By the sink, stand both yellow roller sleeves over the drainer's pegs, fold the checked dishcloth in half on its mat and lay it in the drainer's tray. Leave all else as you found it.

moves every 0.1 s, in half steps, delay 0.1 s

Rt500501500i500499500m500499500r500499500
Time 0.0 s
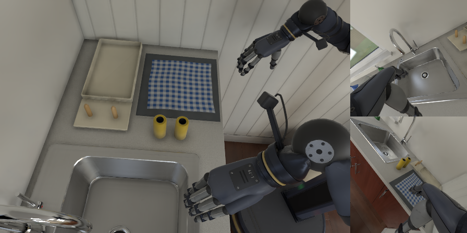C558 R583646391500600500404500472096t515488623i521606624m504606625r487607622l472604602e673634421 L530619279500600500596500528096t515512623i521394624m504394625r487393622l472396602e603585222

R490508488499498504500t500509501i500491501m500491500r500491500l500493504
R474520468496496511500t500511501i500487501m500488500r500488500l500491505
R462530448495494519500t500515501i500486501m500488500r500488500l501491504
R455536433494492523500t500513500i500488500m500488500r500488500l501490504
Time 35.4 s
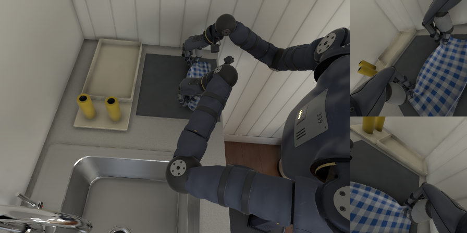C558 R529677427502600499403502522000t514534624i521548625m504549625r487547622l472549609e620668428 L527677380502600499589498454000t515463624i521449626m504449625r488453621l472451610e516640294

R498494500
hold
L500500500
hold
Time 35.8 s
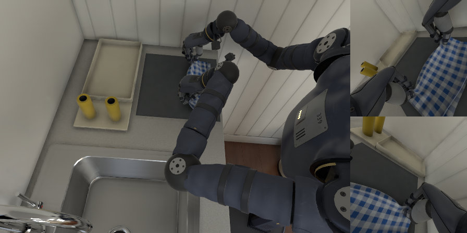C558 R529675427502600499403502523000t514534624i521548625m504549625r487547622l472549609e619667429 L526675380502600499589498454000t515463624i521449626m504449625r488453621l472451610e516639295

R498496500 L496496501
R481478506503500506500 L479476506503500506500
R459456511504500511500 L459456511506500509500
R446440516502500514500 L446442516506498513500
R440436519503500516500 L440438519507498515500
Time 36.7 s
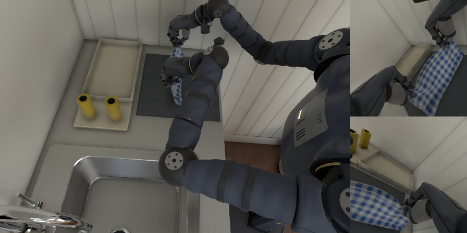C558 R510657433486599504404485523000t514534624i521548625m504549625r487547621l472549609e603662430 L507657385487599506588515456000t515463624i521449626m504449625r488453621l472451610e512628295

R419492513505500517500 L417492513509498517500e494492489
R419496513503502518500 L419496513509498517500e494492491
R419498515504502520500 L419498513509498517500
R419500515506502519500 L419498513507498517500
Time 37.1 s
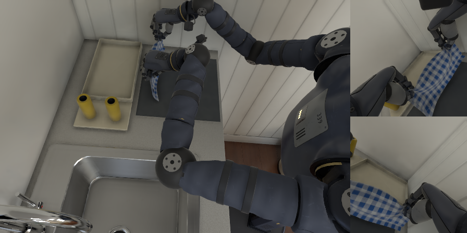C558 R492654436473596507407473523000t514534624i521548625m504549625r487547621l472549609e593660427 L489654389475596512587528458000t515463624i521449626m504449625r488453621l472451610e510625293

R419500513506502519500 L421500512507498517500
R423506510505500517500 L425506511509498515500
R433518510504500513500 L432518508508498513500
R445528508504500511500 L444528506506500511500e504512501
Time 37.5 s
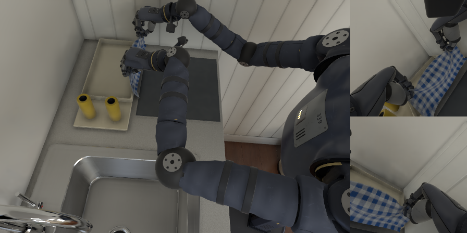C558 R474654439461592510411460522000t514534624i521548625m504549625r487547621l472549609e583659423 L471654392464592517583540461000t515463624i521449626m504449625r488453621l472451610e511626293

R454536504502500510500 L456536504503500508500e505512503
R460540501501502508500 L462540503503500506500e507516503
R464542500501502508500 L464542502503500506500e507516505
R464542502501500508500 L464542500503500506500e508516509
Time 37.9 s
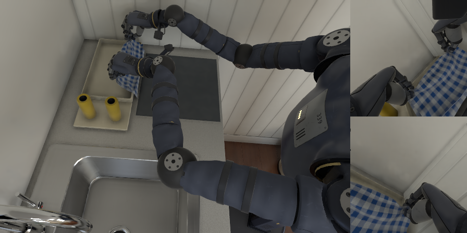C558 R462661440456589511414454522000t514534624i521548625m504549625r487547621l472549609e578658418 L460661393458589519581546463000t515463624i521449626m504449625r488453621l472451610e512629294

R462542503503500506500 L462540501503500506500
R462540503503500506500 L462540501503500506500
R464540500501500506500 L464540500503500506500
R464540502501500506500 L464540500503500506500
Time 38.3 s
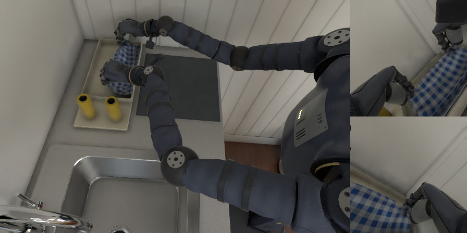C558 R454670441452587513416450521000t514534624i521548625m504549625r487547621l472549609e574657415 L451670393455587521579550464000t515463624i521449626m504449625r488453621l472451610e514632296

R462538503501500506500 L464538500503500506500
R466536502501500506500 L465536500503500506500
R480522500 L478522500
hold
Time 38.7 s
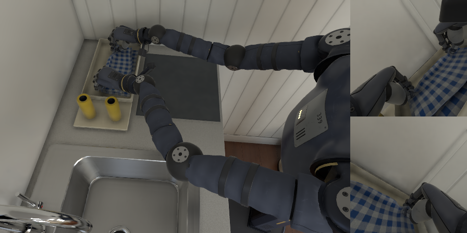C558 R446679442448584513418446520000t514534624i521548625m504549625r487547621l472549609e568653411 L443679393452585522577553465000t515463624i521449626m504449625r488453621l472451610e517636301

hold
R502500500
hold
hold
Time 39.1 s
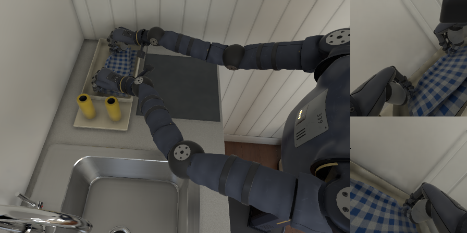C558 R445679441448584513418446520000t514535624i521548625m504549625r487547621l472549609e567652411 L442679393451584523577554465000t515462624i521449626m504449625r488453621l472451610e518636302

hold
R498498500 L498498500i499508497
R496496501t502507498i500499499m500503500r500506501l499505501 L496496501t501493498i499502499m500499500r499495501l499495500
R494496499t501498500i500511502m500512501r499514501l500509501 L494494501t500504499i500491500m500490500r500489501l499488501
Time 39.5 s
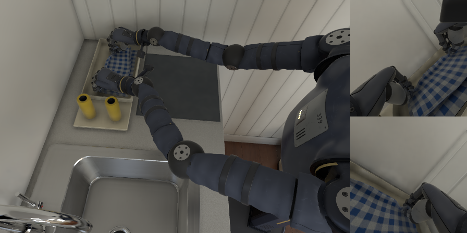C558 R445679442448584513418446520000t514535624i521548625m504549625r487547621l472549609e567652411 L442680393451584523577554465000t515462624i521449626m504449625r488453621l472451610e518636302

R494496499t501491500i500514500m500514500r500516500l500517501 L494494499t500511500i500484500m500489500r499477502l500482500
R494494499t501489501i500517501m500516501r500516500l501516500 L494496499t500513500i500484499m500485500r500482501
R494494501i500513499m500510500l501510499 L496496499m500490500r500490499l501494499
R494494501t500497500i500507500r500506500l501506499 L496494501t500504500i500496500l501494499
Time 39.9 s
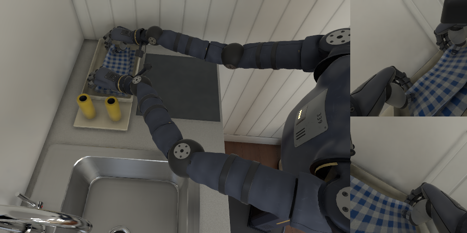C558 R443679442448584513418446520019t515528624i521561626m504563625r487563622l472565610e565651411 L441679393451584523577554465020t515471624i521435626m504437625r487433623l472435610e518635302

R496492501 L496490501r500500499
R502470500500500498500 L502470500
R510450498499500496500 L510452498497498496500l500499500
R524456500497498484500 L522456498493498485500
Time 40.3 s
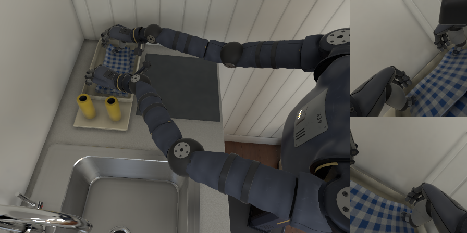C558 R443676442448585513418447520028t515526624i521568625m504568625r487569622l473571609e565649411 L440676394451584523577554465029t515475624i521431626m504431625r487432622l473429609e517634302

R538478499495494472500 L536476500489496474500e490468500
R543492502494492467500 L543494500486494468500e496468509
R543504502494492465500 L545504502486496466500e497464517
R543506502493492463500 L543508500485496464500e502468522
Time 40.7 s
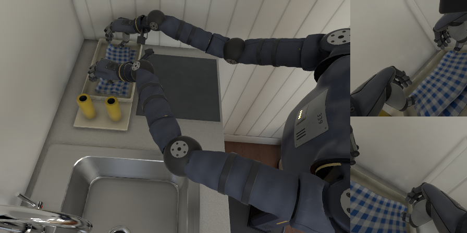C558 R450670441463593509409462519028t515525624i521568625m504569625r487569622l473571609e566648415 L448670393465593515585538464029t515475624i521431626m504431625r487432622l472429609e515628301

R540506499491492463500 L540506499486494466500
R536504500494492467500 L538504499486496470500
R531504501495494474500 L531504501489496475500e510482523
R518504501497496484500 L518504501493498485500
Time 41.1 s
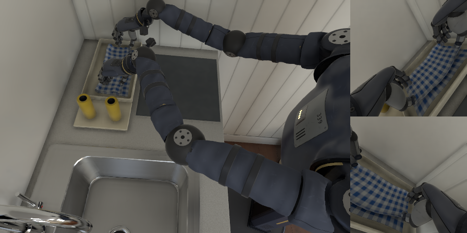C558 R460672441488599503402488514028t515525624i521568625m504569625r487569622l473571609e565642418 L458672393489599504593512465029t515475624i521431626m504431625r487432622l472429609e516623306

hold
hold
hold
hold
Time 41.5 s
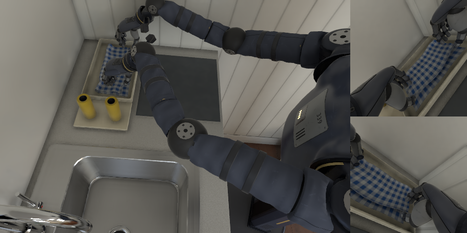C558 R463672442495600501401495513028t515525624i521568625m504569625r487569622l473571609e564640419 L460672393495600501594505465029t515475624i521431626m504431625r487432622l472429609e517621308

hold
R502514502500494498500t500502500i500499500r500496500l500496500 L502514500500492498500t500499500i500502500r500504500l500504500
R503526504499486496500t500506499i500497499m500499500 L506528499499486496500t500495499i500504499m500501500
R503530504498486498500t500503500i500496500m500497500l500497500 L506532499499488496500t500497500i500504500m500503500l500503500
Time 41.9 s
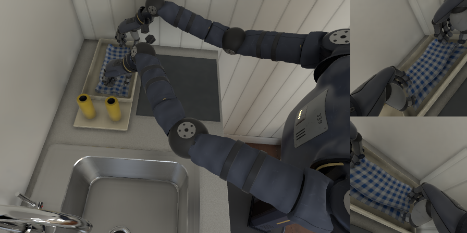C558 R463674442496600501401496510027t515526624i521568625m504569625r487567622l473569609e564640419 L460674393496600501595504469028t515474624i521432626m504431625r487433622l472431609e517622309

R503528504498490498500t500502500i500499500m500499500 L502526500500492498500i500502500m500501500
R502526502t500505499i500497500m500498500 L502522500t500495499i500503499m500502499
R500516500t499500500i500499500m500499500 L502518500t500499500i500501500m500501500
R502510498t500504499i500497499 Lt500496499i500503499m500502500
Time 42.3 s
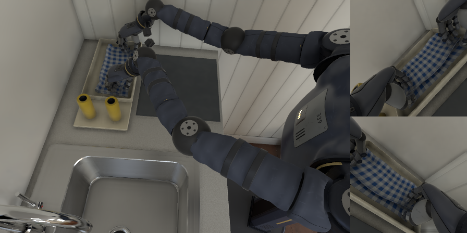C558 R463680442497600499400497503019t515531624i521564625m504566625r487565622l473567609e563639418 L461680393498600501596502474020t515470624i521436625m504433625r487436622l472433609e520624312

Rt500499500i500499500r500496500l500496500 L500502500t500502500i500499500m500499500
R500500500t500498501i500501500m500499500r501500500l500499500 Lt500496500i500502500m500501500r500504500l500505500
Rr500501500l500501500 Lt500501500i500499500
Rm500499500l500502500 Lt500497500i500502500
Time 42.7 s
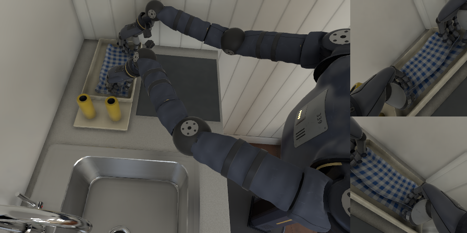C558 R463681442497600500400497503019t515530624i521563625m504565625r488563622l472565609e563640418 L461681393498600501596502473018t515468624i521437625m504434625r487437622l472435609e520625312

Rt500504500i500497500m500496500r500494500l500496500 Lt500499501i500502501m500503501r500504500l500503500
R498500500t500506500i500496500m500495500r500494500 L498500500t500498501i500503501m500504500r500505500l500505500
R496502501i500496500m500495500r500494500l500495500 L496502501t500498501i500504500m500505500r500505500
R496502499t500505500i500496500m500495500r500494500l500495500 L496502501t500496500i500506500m500506500r500505500l500505500
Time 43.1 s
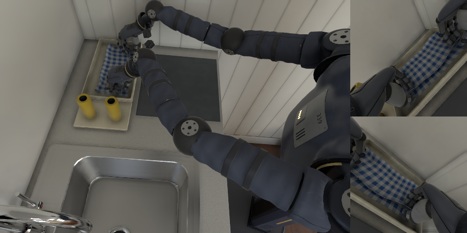C558 R463681442497600500400497503013t515533625i521561625m504561625r487560622l472562609e563640418 L461681393498600501596502474014t515467624i521440626m504438625r487443622l472441609e520625312

R496500499t500505500i500496500m500495500r500494500l500495500 L496502501t500495500i500506500m500505500r500505500l500505500
R496500499t500505500i500496500m500495500r500494499l500495500 L496500501t500495500i500506500m500505500r500505500l500505500
Rt500505500i500496500m500495500r500494499l500495500 L496500501t500495500i500507500m500505500r500506500l501505500
R496500501t500505500i500496500m500495500r500494500l500495500 L496500501t500495500i500506499m500505500r500505500l501505500
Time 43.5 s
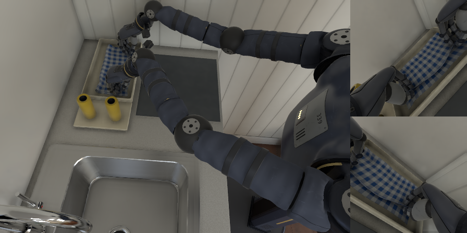C558 R462681442497600500400497503002t515539625i521557625m504555625r487553622l472557609e562638417 L460681393498600501596502473002t515462625i521446626m504444625r487449622l472447609e521625313

R496500501t500506500i500495500m500495500r500495500l501495500 Lt500494500i500506499m500505500
Rt500506500i500495500m500495500l501495500 Lt500492499m500506499
Rt500507499i500494499m500494499 Lm500506499
Rt500503498i500493498m500495499 Lm500501499
